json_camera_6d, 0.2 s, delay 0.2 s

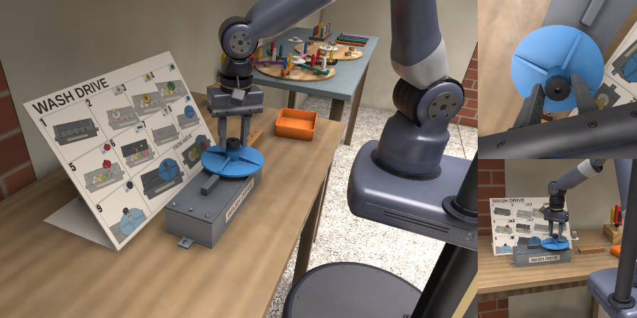R -12 -39 779, -5 86 51, -94 13 -31, 39. Base. Camera 493, 4 -86 -51
{"arm": {"position": [-0.012, -0.039, 0.779], "rotation": [0.335, 0.498, -0.800, -0.941, 0.135, -0.311], "gripper": 0.039}, "base": [0.000, 0.000, 0.000]}

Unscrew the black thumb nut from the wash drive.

{"arm": {"position": [-0.013, -0.039, 0.778], "rotation": [-0.527, 0.420, -0.739, -0.849, -0.302, 0.434], "gripper": 0.039}, "base": [0.000, 0.000, 0.000]}
